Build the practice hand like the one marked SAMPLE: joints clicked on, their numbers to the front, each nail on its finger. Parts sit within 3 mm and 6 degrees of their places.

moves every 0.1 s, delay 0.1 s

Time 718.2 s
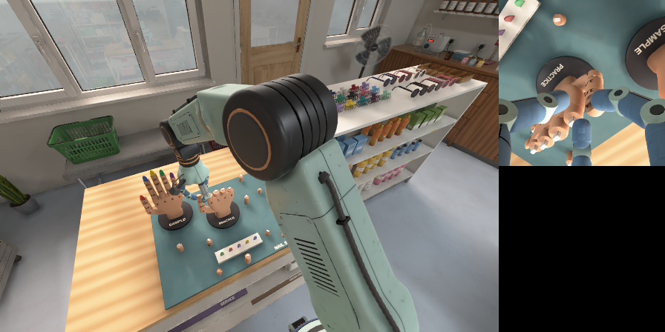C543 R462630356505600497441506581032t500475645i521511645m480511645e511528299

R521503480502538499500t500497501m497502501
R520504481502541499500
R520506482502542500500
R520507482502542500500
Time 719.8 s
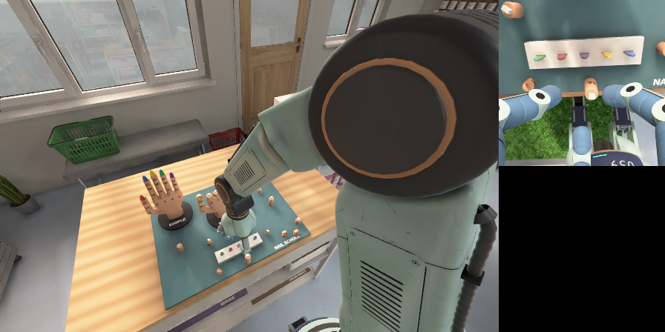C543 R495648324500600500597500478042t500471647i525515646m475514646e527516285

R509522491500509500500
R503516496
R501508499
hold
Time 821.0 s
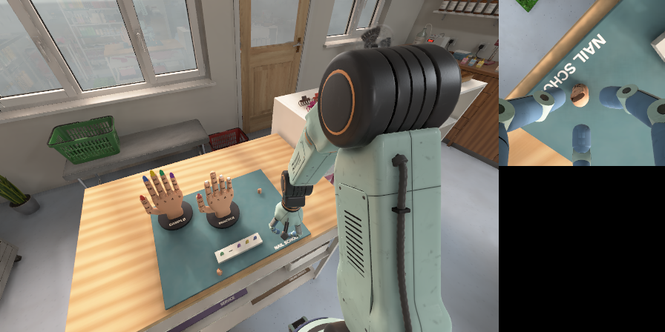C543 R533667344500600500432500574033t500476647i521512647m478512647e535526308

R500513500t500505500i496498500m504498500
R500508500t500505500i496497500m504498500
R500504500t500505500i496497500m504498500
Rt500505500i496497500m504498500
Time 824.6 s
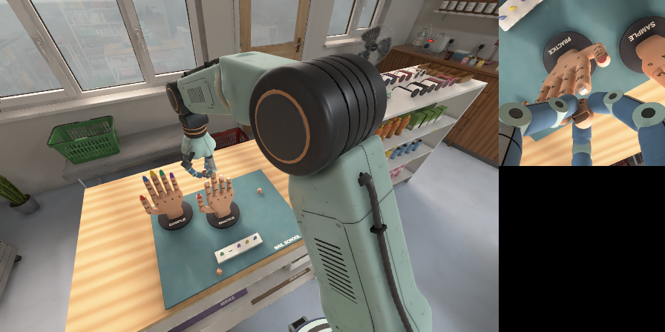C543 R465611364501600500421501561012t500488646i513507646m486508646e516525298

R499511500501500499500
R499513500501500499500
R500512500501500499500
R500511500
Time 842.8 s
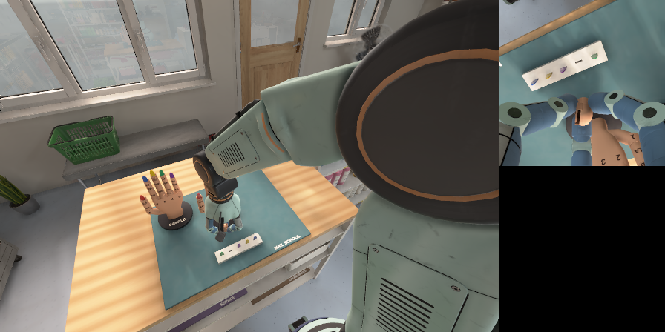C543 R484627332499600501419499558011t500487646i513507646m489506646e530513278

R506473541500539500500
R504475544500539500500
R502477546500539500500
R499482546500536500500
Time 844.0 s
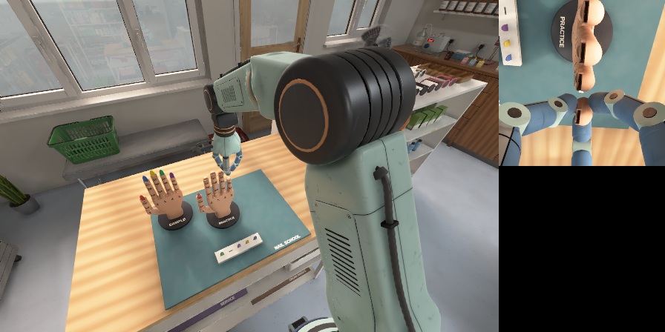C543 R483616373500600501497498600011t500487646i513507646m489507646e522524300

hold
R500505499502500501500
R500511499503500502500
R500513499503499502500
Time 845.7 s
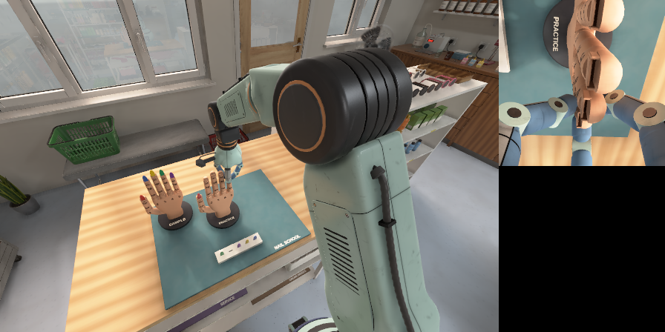C543 R483625373497600506496494600009t500488645i512508645m490505645e522524301

R500511501
R500511501
R500512501m534481469
hold
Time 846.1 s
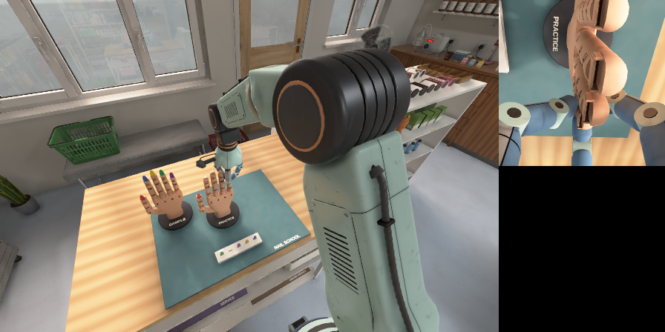C543 R483626373496600506496494600009t500489644i513508645m491505644e522524301

R499512501
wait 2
R499507501
R499502501
R499500501
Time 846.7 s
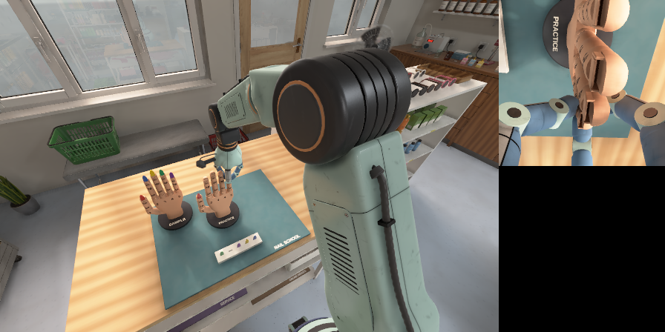C543 R483626373497600506496494600009t500489644i513508645m491505644e522524301

R499498501
R499497501
hold
hold
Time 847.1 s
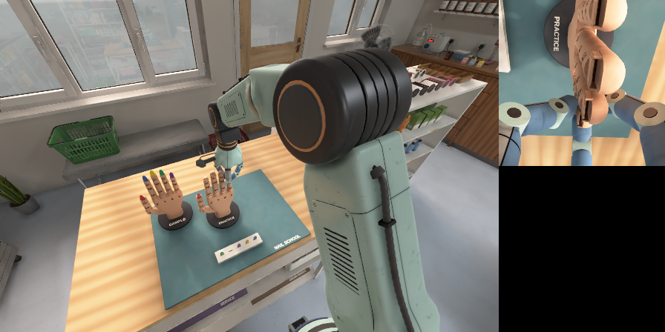C543 R483625372497600505496495600009t500489645i513508645m491505645e522524300

R499499501t500515492i480488487m519489487
R499498501t500500499i499500500m501500500
R500490501t500498500i502501500m498501500
R503481500t500497500i503502500m498502500
R511475499500497500500m499501499
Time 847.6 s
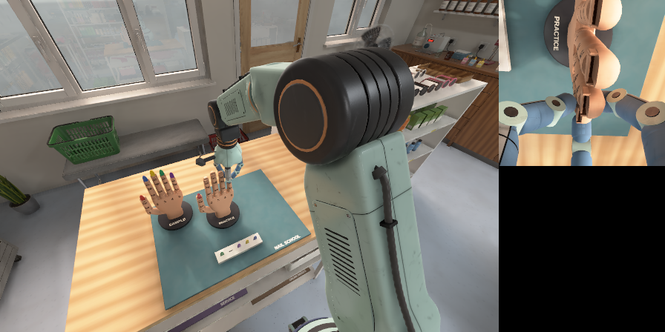C543 R484621373497600506496494600015t500485645i516509646m489506645e523523299

R521478496500493499500i500501500m497502500
R530486494500485499500t500498500m496502500
R537495491500477498500t500497501i500500501m496502501
R538506487500469498500t500497501m497502501
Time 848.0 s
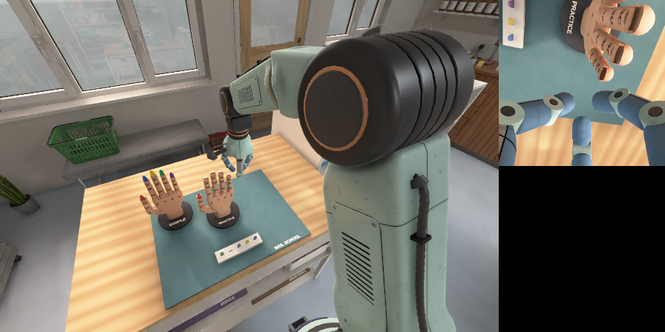C543 R496615370497600505475494597020t500483645i516510646m485508645e529519293

R537515484500463498500i501500500
R531522481500461497500t500498501
R525527477500460497500m499501501
R515530474500460498500
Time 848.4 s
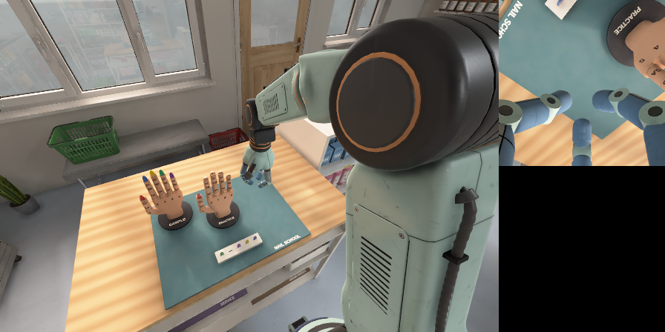C543 R509624362498600504426496568023t500480647i517510646m484510646e533516288

R507532472500459498500
R498533472500460498500
R491533472499460498500
R485531473499461498500
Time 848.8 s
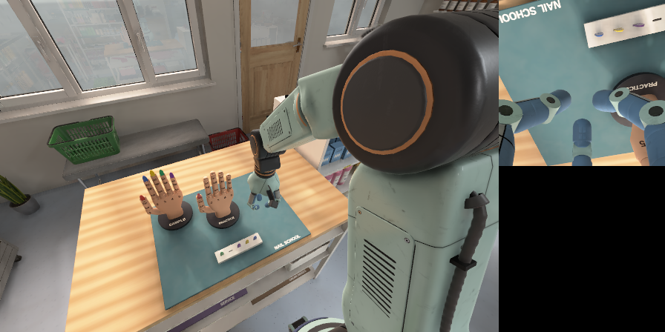C543 R509638349499600502401498514024t500480647i517510646m483510647e532516288

R480530473499461499500
R476528474499465499500
R474526475500471499500
R474524478500482500500
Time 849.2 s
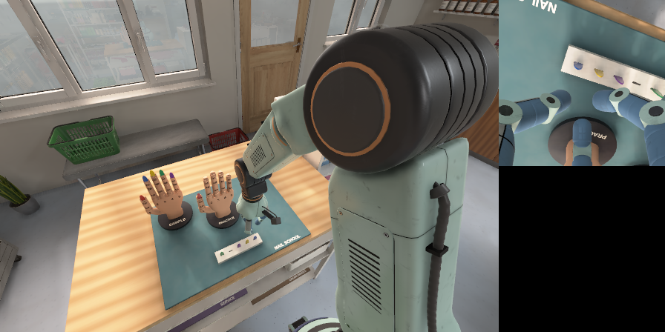C543 R499651338501600501408501462024t500480647i517510646m483510647e526519292

R477520483499492501500
R485516489
R492511495500499500500
R497505498
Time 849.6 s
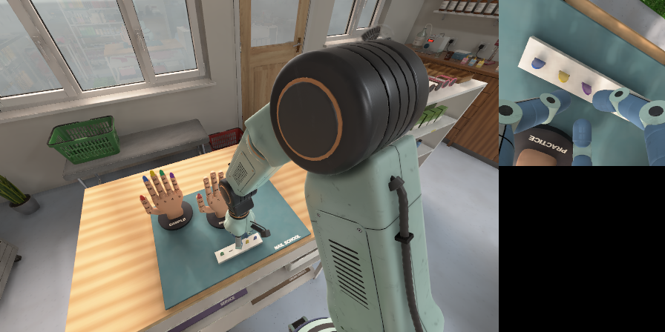C543 R492658333500600500411500455024t500480647i517510646m483510647e520522295

hold
hold
hold
Rt500520494i498499500m502498499
Rt500528485m502498500
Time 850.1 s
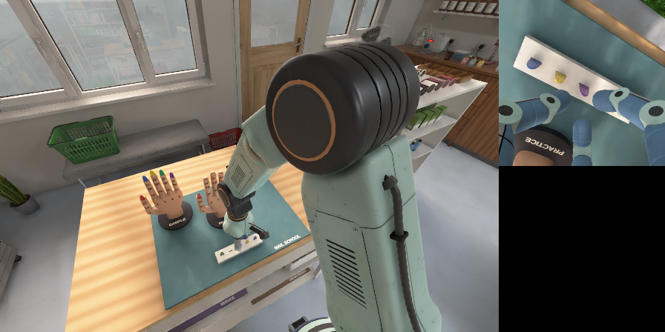C543 R492658333500600500411500455023t500481647i517510646m483510647e520522295

Rt500530477
Rt500526473
Rt500520477
Rt500514483
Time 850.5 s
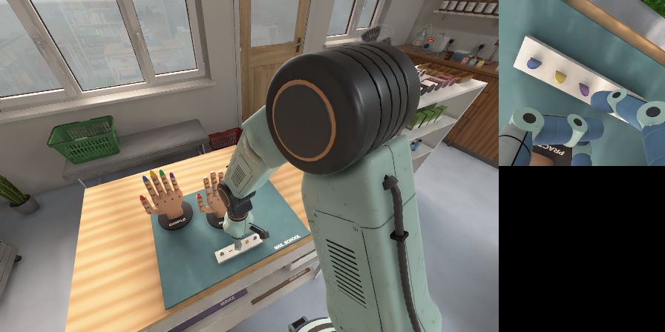C543 R492658333500600500411500455020t500519619i515509646m485509647e520522295

Rt500506487
hold
Rt500499496
Rt500499497
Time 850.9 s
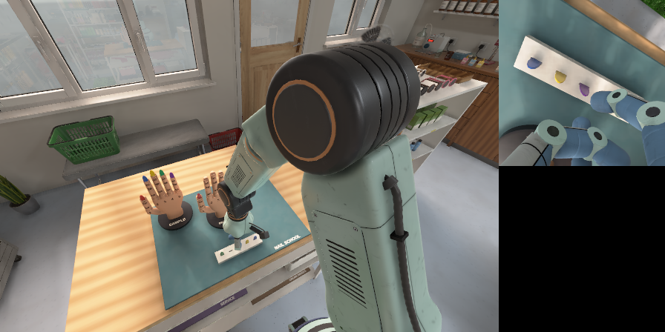C543 R492658333500600500411500455026t500528603i515509646m485508647e520522295

Rt500499496
hold
R500502500t500498501
R501510500t500499500
R501519500
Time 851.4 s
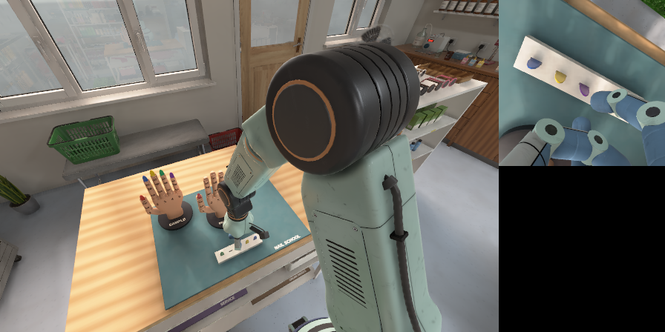C543 R492659333500600500411500455025t500527600i515509646m485508647e519523296

R500522501
R500519501t500500498
R500511500
hold
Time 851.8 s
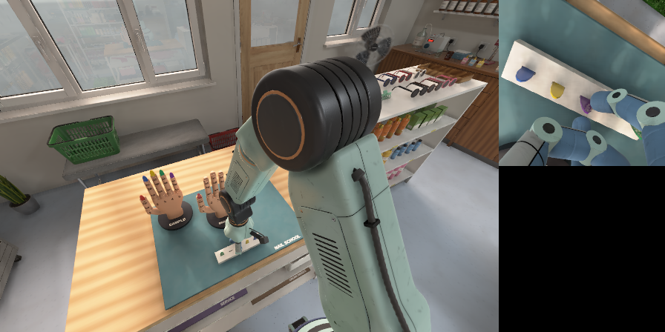C543 R492667333500600500411500455025t500527599i515509646m485508647e516527301

hold
Rt500501501
R500500500t500501502i498498500m503499500
Rt500501502
Rt500501502i498498500m503499500
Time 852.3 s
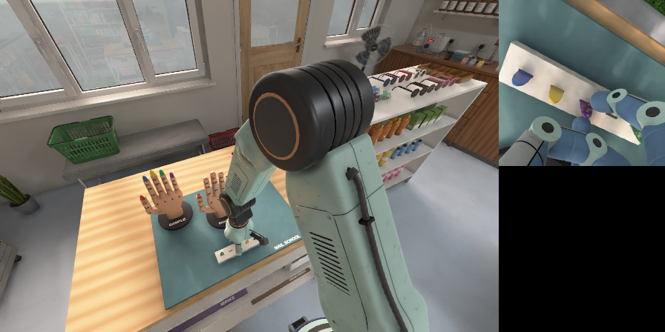C543 R492668333500600500411500455024t500528599i514508646m486508647e516527301

Rt500501503i497499500m503498500
Ri497499500
Rt500500501i497499500m502498500
Rt500499499i497498500m503498500
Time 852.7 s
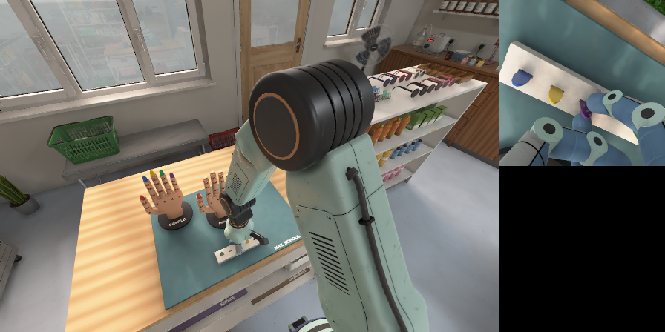C543 R492668333500600500411500455020t500529603i511507646m489506647e516527301

hold
Ri497498500m503498499
Rt500500498
Rt500499499
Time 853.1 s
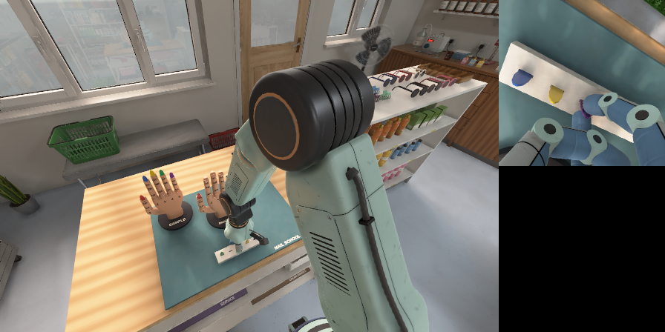C543 R492668333500600500411500455015t500528601i509505647m492504647e516527301

Ri497499500m502500500
Rt500499500m504500500
R500499500t500500499i497499500
R500495500t500500498i497499499m505500498
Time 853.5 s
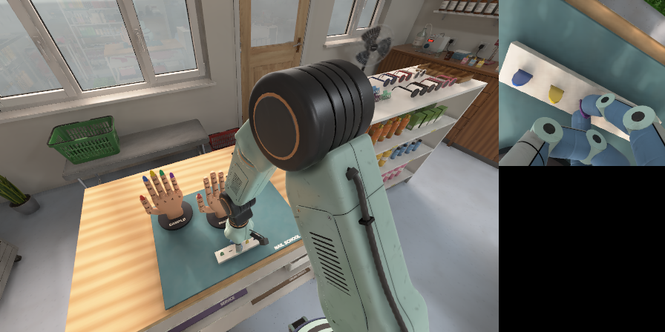C543 R492667333500600500411500455014t500527600i508504647m492504648e516527301

R500490500i496499498
R500482500i497500498m503501498
R501474501
R502463505
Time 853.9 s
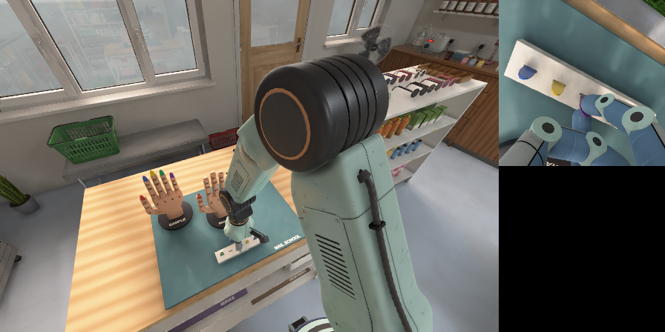C543 R492661333500600500411500455014t500527598i508504647m493505647e519523296

R503455510
R505452517
R506454523500501499500
R504456530501501498500
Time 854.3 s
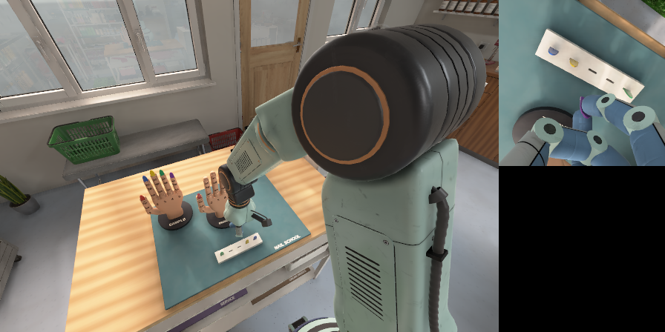C543 R494642339500600501411500455014t500527598i508505647m493505647e528516287

R501458535
R497461537501500498500
R493464539
R486467540501500498500
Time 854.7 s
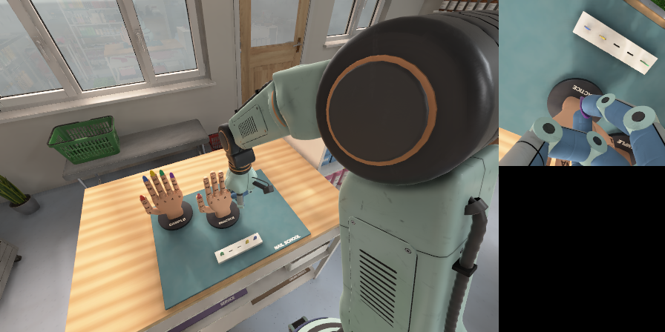C543 R494624353503600502410503456014t500527598i508505647m493505647e528517288

R482471538
R480478532
R481486525
R485495516
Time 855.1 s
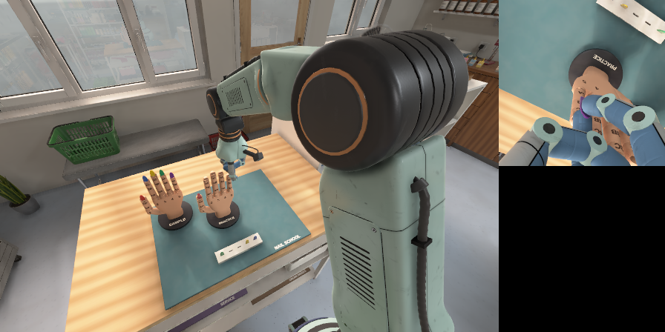C543 R487612368504600502410505456014t500527598i508505647m493505647e524522296

R491502507
R496503502
hold
hold
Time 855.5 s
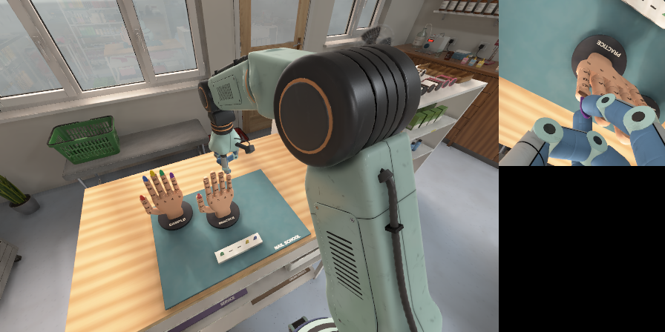C543 R484612372504600502410505456014t500527598i508505647m493505647e522523298

R501504501498500501500
R502506502497500502500
R501506502
R500505501
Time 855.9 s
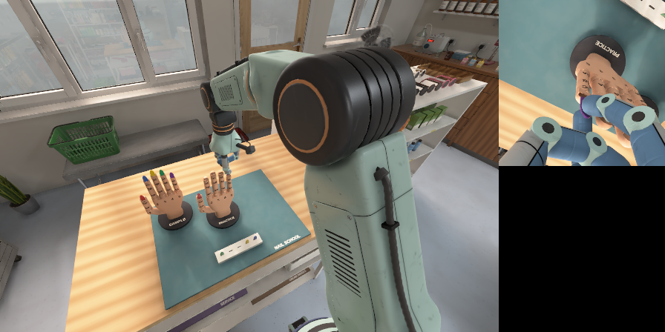C543 R484614372503600500410502456014t500527598i508505647m493505647e522524300

R499504501
R499502502
R500503501
R500505500
